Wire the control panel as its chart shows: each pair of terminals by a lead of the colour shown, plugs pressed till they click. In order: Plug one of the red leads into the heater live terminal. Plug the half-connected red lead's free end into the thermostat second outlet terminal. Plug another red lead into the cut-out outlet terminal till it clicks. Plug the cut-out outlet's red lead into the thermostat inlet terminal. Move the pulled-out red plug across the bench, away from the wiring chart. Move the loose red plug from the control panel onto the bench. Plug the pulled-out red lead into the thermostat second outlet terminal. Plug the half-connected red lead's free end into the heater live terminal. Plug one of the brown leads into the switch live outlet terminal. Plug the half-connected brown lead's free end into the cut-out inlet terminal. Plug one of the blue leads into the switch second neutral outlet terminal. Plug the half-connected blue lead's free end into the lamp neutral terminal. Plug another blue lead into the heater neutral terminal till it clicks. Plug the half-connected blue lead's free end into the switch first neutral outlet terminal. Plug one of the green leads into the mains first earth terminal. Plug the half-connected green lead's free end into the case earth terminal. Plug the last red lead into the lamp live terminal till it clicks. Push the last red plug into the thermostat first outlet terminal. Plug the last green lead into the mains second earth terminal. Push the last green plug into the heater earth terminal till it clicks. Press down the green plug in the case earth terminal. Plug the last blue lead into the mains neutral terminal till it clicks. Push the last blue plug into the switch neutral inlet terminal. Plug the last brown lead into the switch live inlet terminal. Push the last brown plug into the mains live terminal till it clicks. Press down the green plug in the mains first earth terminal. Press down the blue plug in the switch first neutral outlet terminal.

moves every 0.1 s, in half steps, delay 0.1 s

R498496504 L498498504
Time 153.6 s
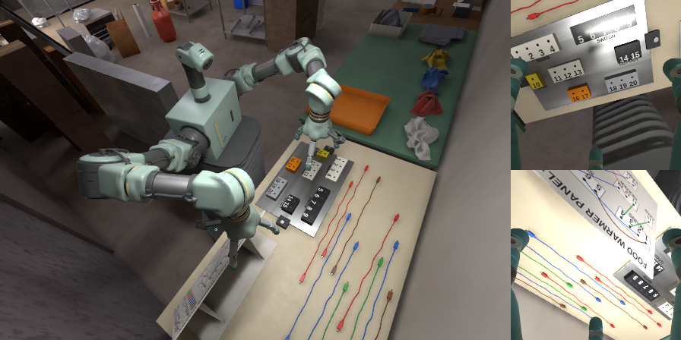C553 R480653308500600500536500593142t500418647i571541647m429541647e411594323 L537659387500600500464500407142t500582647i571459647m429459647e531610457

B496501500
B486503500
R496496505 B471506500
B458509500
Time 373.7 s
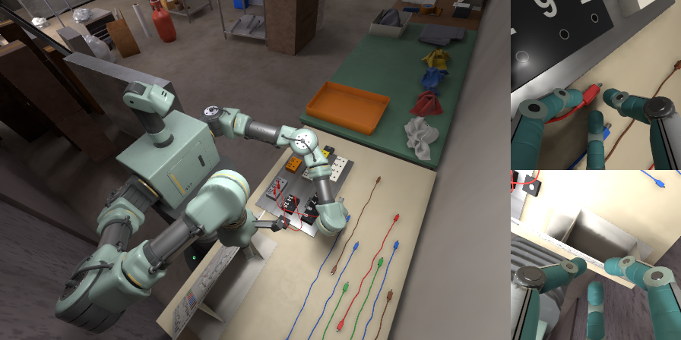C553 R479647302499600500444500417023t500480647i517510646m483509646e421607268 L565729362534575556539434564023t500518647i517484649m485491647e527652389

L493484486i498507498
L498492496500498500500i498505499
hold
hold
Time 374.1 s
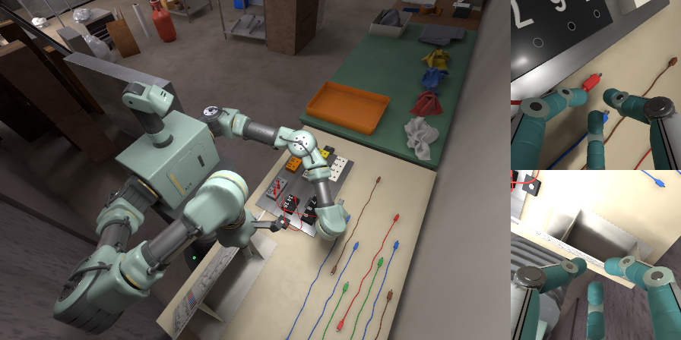C553 R479647302500600500444500417023t500480647i517510646m483509646e421607268 L565727359534575557538434565020t500518647i516490647m485491647e526651387

hold
L501500514500502500500
L505504526500504500500
L512512540500506500500
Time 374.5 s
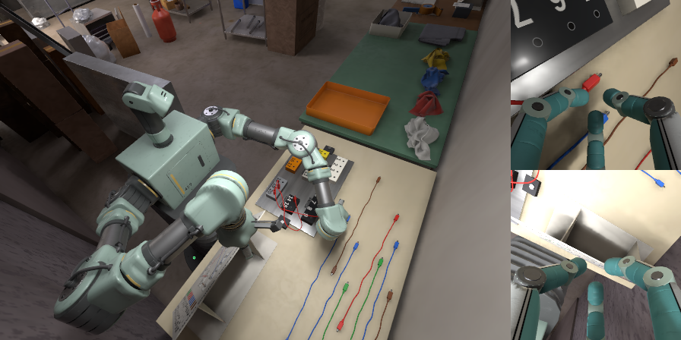C553 R479647302500600500444500417023t500480647i517510646m483509646e421607268 L565727360534575557538434565019t500518647i515491647m485491647e526651387

L514518542498506502500
L509522534
L505522520
L508518502
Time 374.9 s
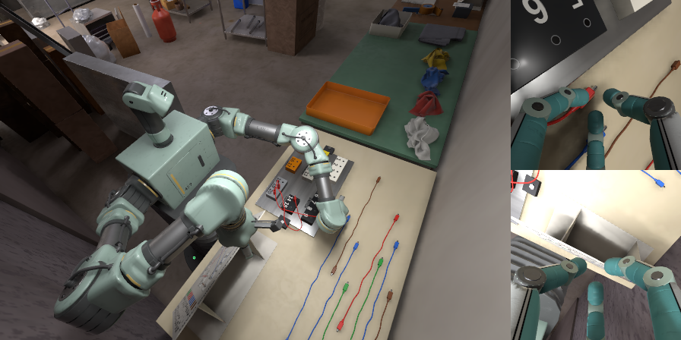C553 R479647302500600500444500417023t500480647i517510646m483509646e421607268 L567730366535576555541435564019t500518647i515491647m485491647e529651393

L516514491
L518516489
L514520491
L506518496
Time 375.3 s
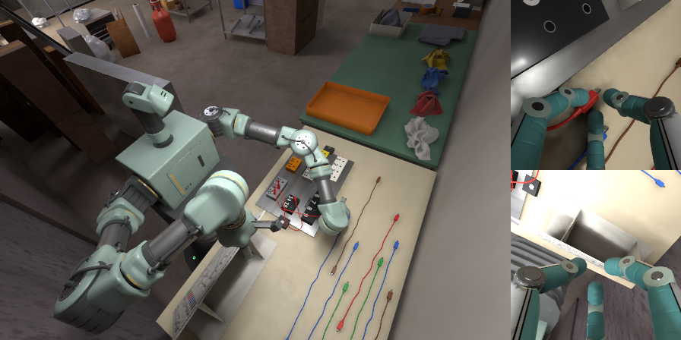C553 R479647302500600500444500417023t500480647i517510646m483509646e421607268 L569733364535576555541435564019t500518647i515492647m485491647e528656391

L502510500i500499500
hold
hold
Li500497500m498498501
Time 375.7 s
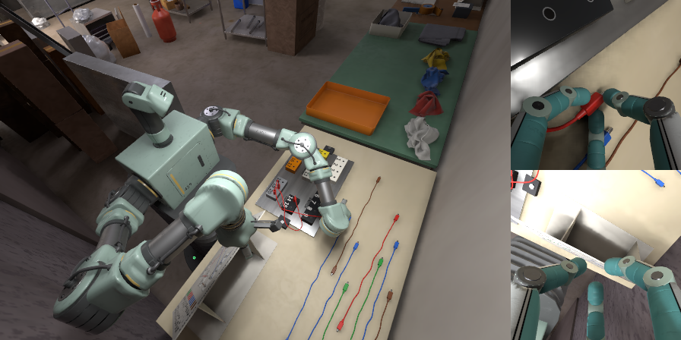C553 R479647302500600500444500417023t500480647i517510646m483509646e421607268 L570734364535576555541435564017t500518647i515493646m486493646e527657390

hold
Lt500498500i485507493m515508492
Li484507491m515508491
Li486506493
Li487503494m512501494
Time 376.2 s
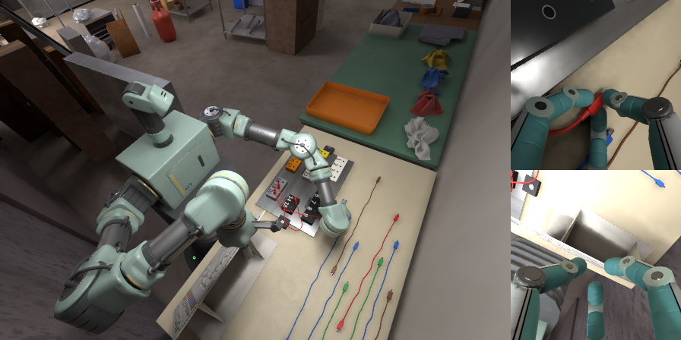C553 R479647302499600500444500417023t500480647i517510646m483509646e421607268 L570735364535576555541435564011t500517647i512496645m489498643e527657390

Lt500497499i487502494m512499495
hold
Lt500496498i487503493
hold
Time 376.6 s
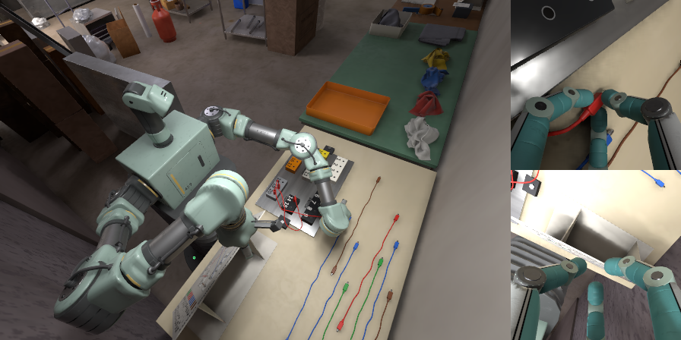C553 R479647302500600500444500417023t500480647i517510646m483509646e421607268 L570735364535576555541435564010t500515647i512496645m490498643e527657391

hold
hold
Lt500502501i484507490m516506489
Lt500504502
Lt500504502m516505490
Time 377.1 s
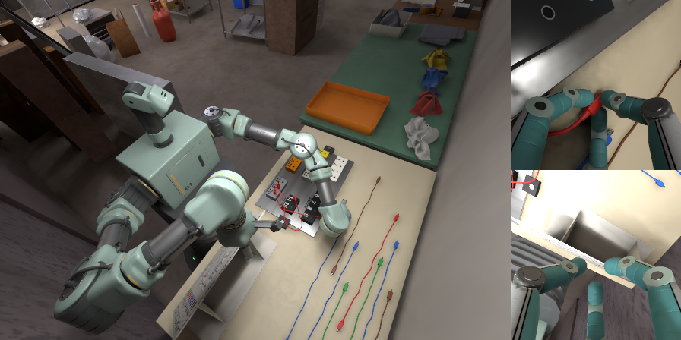C553 R479647302500600500444500417023t500480647i517510646m483509646e421607268 L570735364535576555541435564010t500516647i513497644m490500642e527657391

Li484504491m516502491
Lt500500501m515501492
Lt500497499
Lt500495498
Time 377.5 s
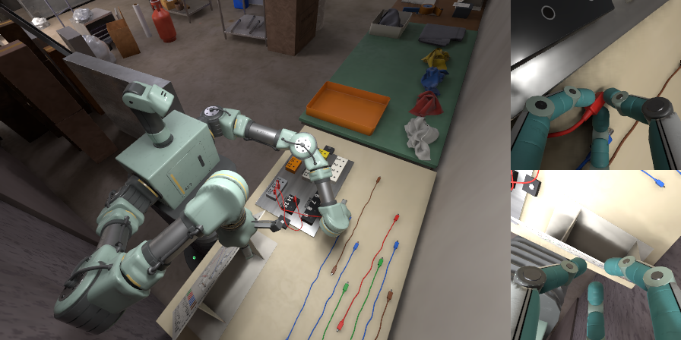C553 R479647302500600500444500417023t500480647i517510646m483509646e421607268 L570735364535576555541435564011t500517648i513497644m490501642e527657391

hold
hold
L496482498
L492470494500498498500
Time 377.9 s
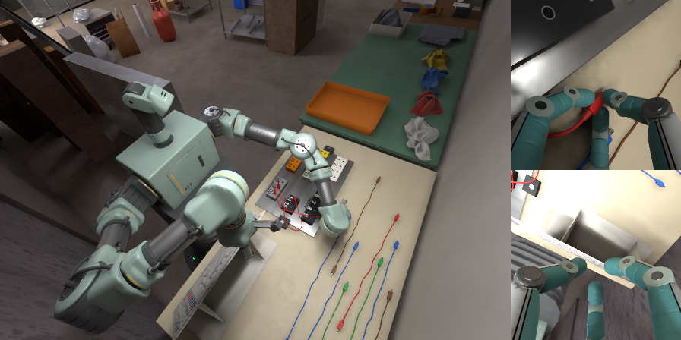C553 R479647302500600500444500417023t500480647i517510646m483509646e421607268 L570735364535576555541435564010t500516647i512497644m490500642e527657391

L481458487500496498500
L471456479502494498500
L469460477
L471470479
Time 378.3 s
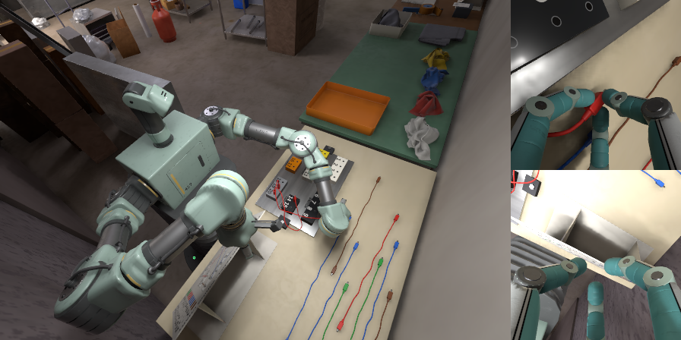C553 R479647302500600500444500417023t500480647i517510646m483509646e421607268 L567729361535575556539434564010t500516647i512497644m490500642e527652388

L481480487500498500500
hold
hold
hold
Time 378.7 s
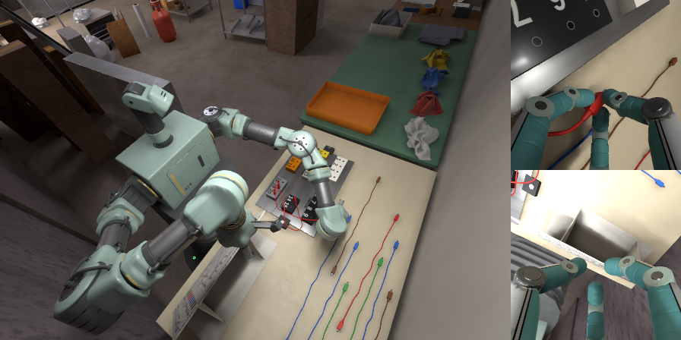C553 R479647302500600500444500417023t500480647i517510646m483509646e421607268 L565727359534575557538434565010t500516647i512497644m490500642e526651387

hold
L496480502498500500500
L496460502496500502500
L498430502486500509500
L500408504477502515500
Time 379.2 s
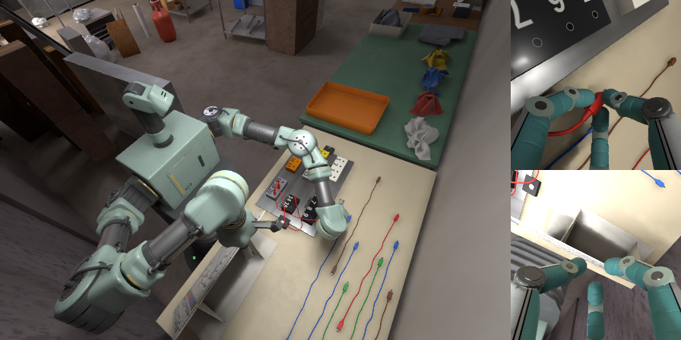C553 R479647302500600500444500417023t500480647i517510646m483509646e421607268 L565724359534576556538435565010t500516647i512497644m490500642e527647389

L500392508465502519500
L499384516459502524500
L491390538457502526500
L484404563457502528500
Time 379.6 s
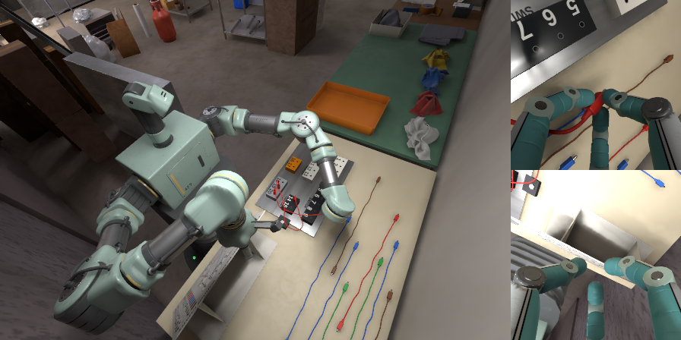C553 R479647302500600500444500417023t500480647i517510646m483509646e421607268 L564708360526588541545452575010t500516647i512497644m490500642e531635404

L477428589457502528500
L474450607457502528500
L471470617457502528500
L469482621457502528500
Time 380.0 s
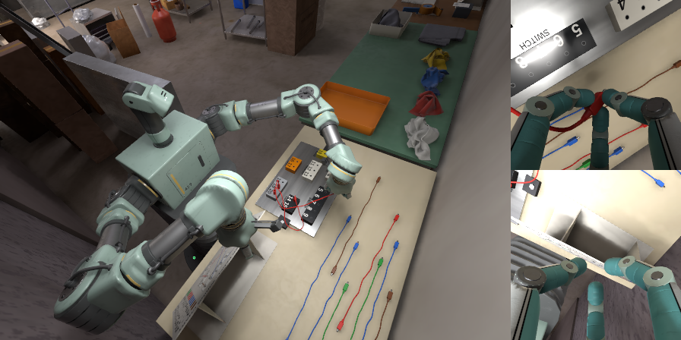C553 R479647302500600500444500417023t500480647i517510646m483509646e421607268 L561697373512597519551478583010t500516647i512497644m490500642e533633433

L469490621457502528500
L469496621457502528500
L469500621457502528500
L467506621457502528500
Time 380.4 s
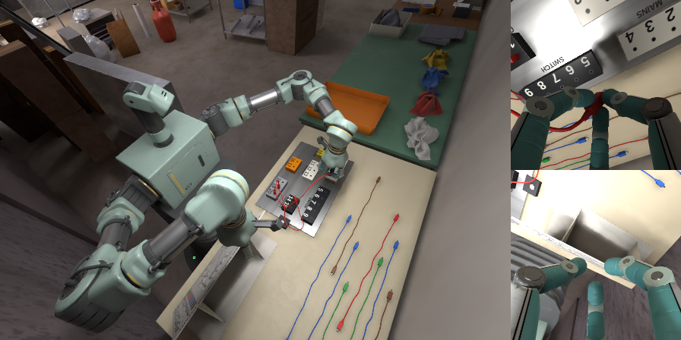C553 R479647303500600500444500417023t500480647i517510646m483509646e421607268 L557696389500600498554502584010t500516647i512497644m490500642e530638455

L469516619457502528500
L470530611457502528500
L476554593459502528500
L481574569461502526500
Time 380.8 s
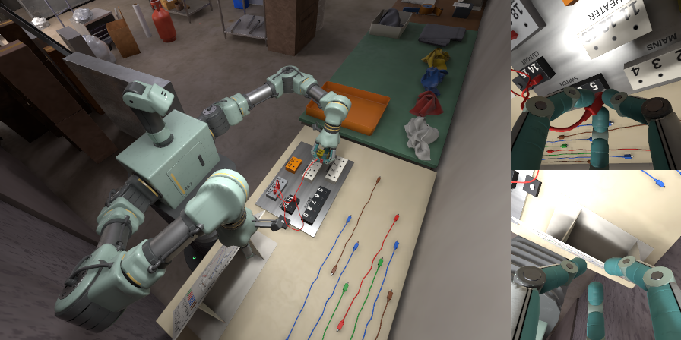C553 R479647303500600500444500417023t500480647i517510646m483509646e421607268 L552699407484595475552530580010t500516647i512497644m490500642e520646479

L488586543471502519500
L493584520482500513500
L496570508492500506500
L496552502
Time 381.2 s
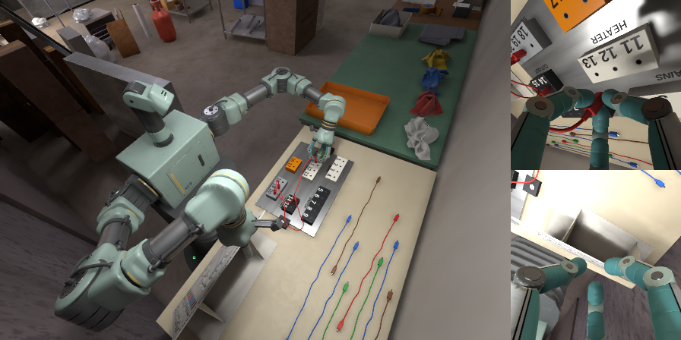C553 R479647303499600500444500417023t500480647i517510646m483509646e421607268 L550711415473587459549550572010t500516647i512497644m490500642e514653487

L496530500
hold
hold
hold
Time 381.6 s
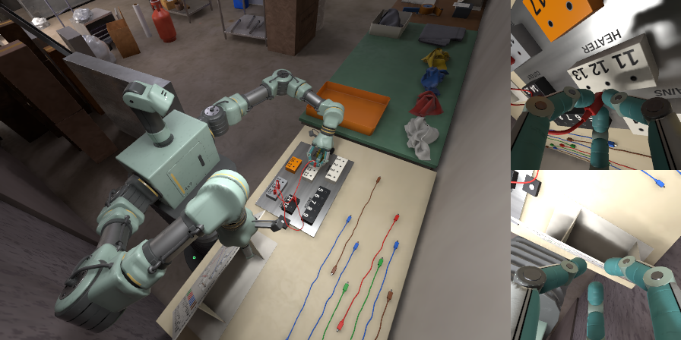C553 R479647302499600500444500417023t500480647i517510646m483509646e421607268 L549718416472586457548551571010t500516647i512497644m490500642e514655487

hold
hold
hold
L498496496
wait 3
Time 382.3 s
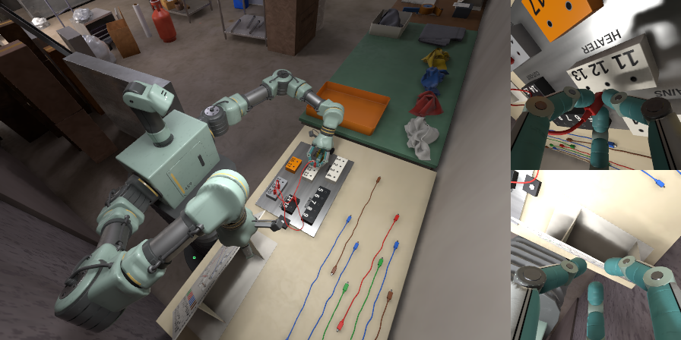C553 R479647302499600500444500417023t500480647i517510646m483509646e421607268 L549718415472586458548551572010t500516647i512497644m490500642e514655487

hold
L498504498492500504500
L498510498486500509500
L498516498480500513500
L498516498480500511500
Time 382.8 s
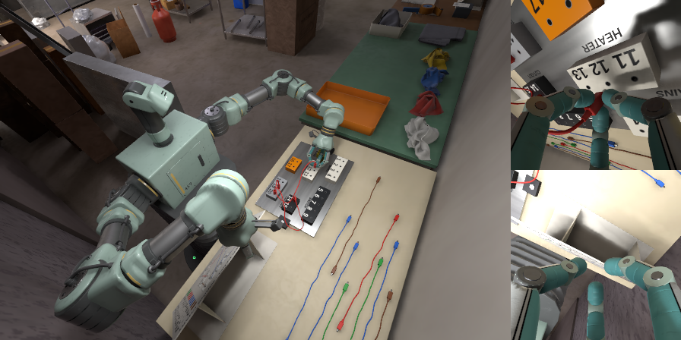C553 R479647302500600500444500417023t500480647i517510646m483509646e421607268 L549719415470584455547554570010t500516647i512497644m490500642e514655487

L498514500486500509500
L498508500
L498504500
L496504498
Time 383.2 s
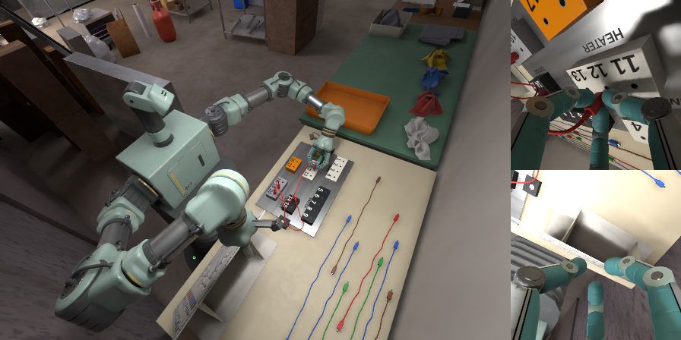C553 R479647303499600500444500417023t500480647i517510646m483509646e421607268 L550721415466578448544562565010t500516647i512497644m490500642e514657486

L496506498
L496506498
L498508500
L498510500
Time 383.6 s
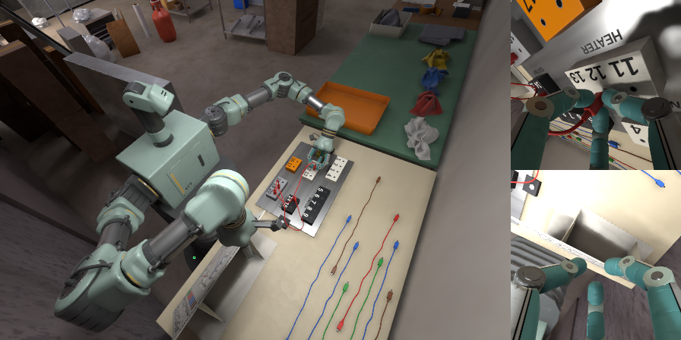C553 R479647302500600500444500417023t500480647i517510646m483509646e421607268 L549722415466578448543562565010t500516647i512496644m490500642e515657486

hold
hold
hold
hold
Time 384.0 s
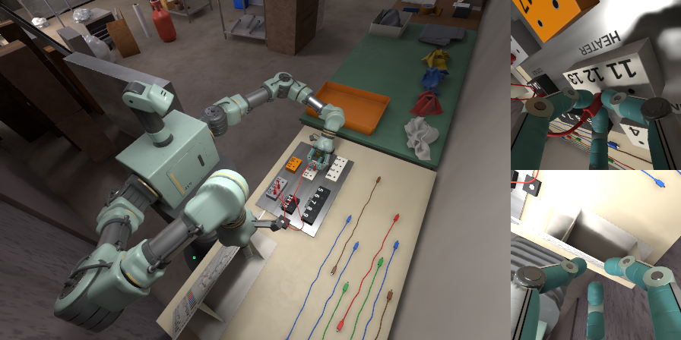C553 R479647302500600500444500417023t500480647i517510646m483509646e421607268 L550723415466578448543562565010t500515647i512495644m490499642e515658486

L496508500
L496510502
L496514502
L496514502
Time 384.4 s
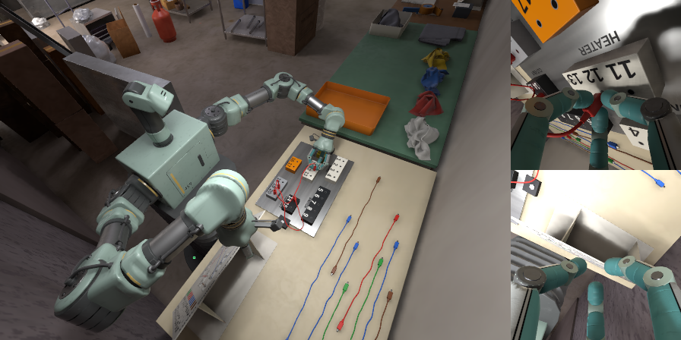C553 R479647302500600500444500417023t500480647i517510646m483509646e421607268 L550723415466578448543563565009t500515647i512495644m490499642e515658486

L496514502
L496514502t500503501
Lt500504501
Lt500506502i485508491
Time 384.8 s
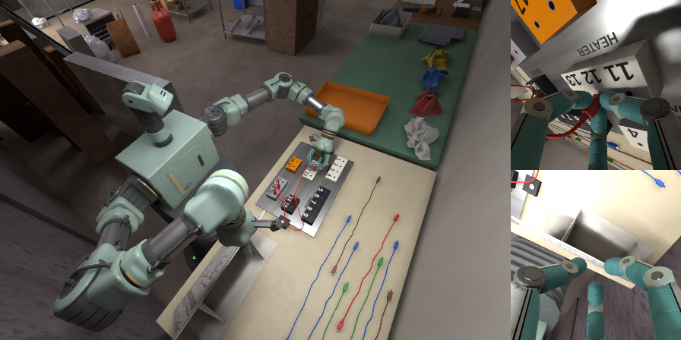C553 R479647302500600500444500417023t500480647i517510646m483509646e421607268 L550724415466578447543563565009t500514646i512494644m489498642e515658485

Lt500507503
Lt500508503
Lt500509504
hold
L496510502t500501500i492504496m508502496
L496502502t500500499i499500500m501500500
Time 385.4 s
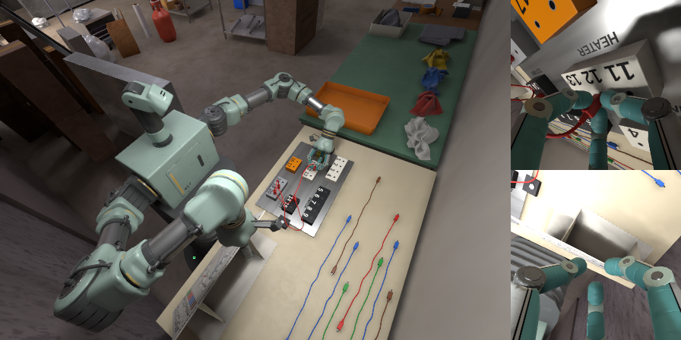C553 R479647302500600500444500417023t500480647i517510646m483509646e421607268 L550724415466578447543563565009t500514646i512494644m489498642e515658485

L496496500508500496500t500502500i501499500m499499500
L494486498520500487500t500504501i502499500m498499500
L492480494529500481500t500505501i502499500m498499500
L492474492535500475500
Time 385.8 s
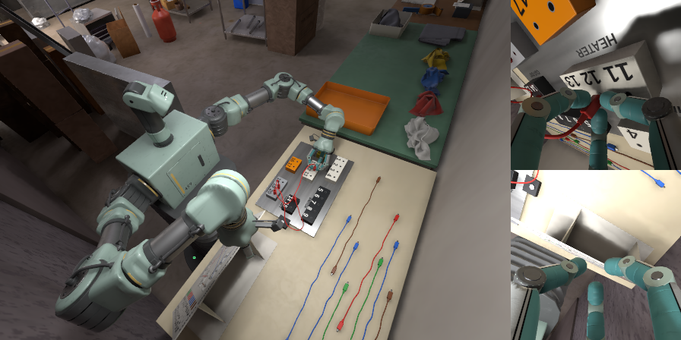C553 R479647303499600500444500417023t500480647i517510646m483509646e421607268 L550724415467580450544560567012t500514645i514493645m488497642e515657486

L492474490537500473500
L494474490539500472500i499500500
L496476490539500472500
L496476490539500472500t500501500i501500500m500499500
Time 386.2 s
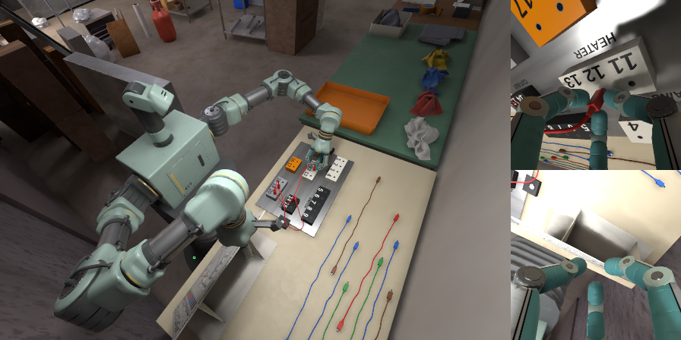C553 R479647302500600500444500417023t500480647i517510646m483509646e421607268 L549721414480593470552536577016t500518646i514492645m486497643e516654485

Re502502502 L494476490539500472500t500502501i502499501m498496502e527474465
L494478490539500474500t500502501i503498501m497495503
L494480492533500479500i503498501m496495503
L496486496521500485500t500501500i502498501
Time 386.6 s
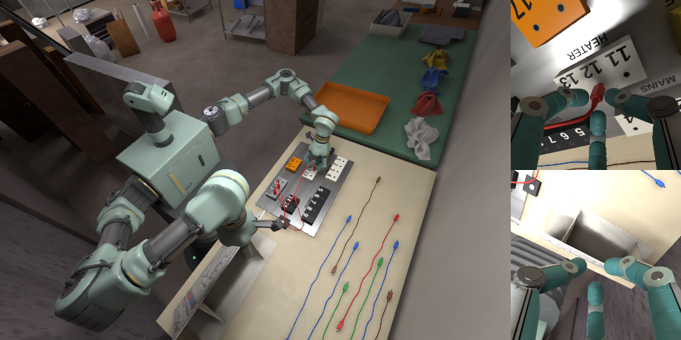C553 R479647302499600500444500417023t500480647i517510646m483509646e421607268 L549718413494599490555511582021t500520646i516491645m484493645e519650480

Lt500501500m498498501
Li501499501m499498501
hold
hold
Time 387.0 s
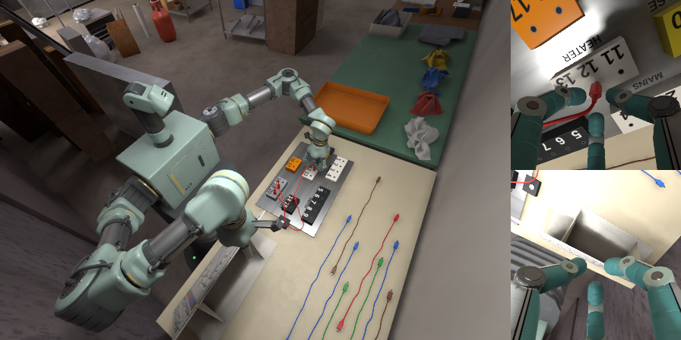C553 R479647302499600500444500417023t500480647i517510646m483509646e421607268 L549717413499600497556503583025t500521646i518490646m482490646e520649479

L494500500t500496500i497502500m503502500
L492502500t500490500i496503500m508505500
Lt500495500i496503500m504502500
Lt500495500i495503500m504502500
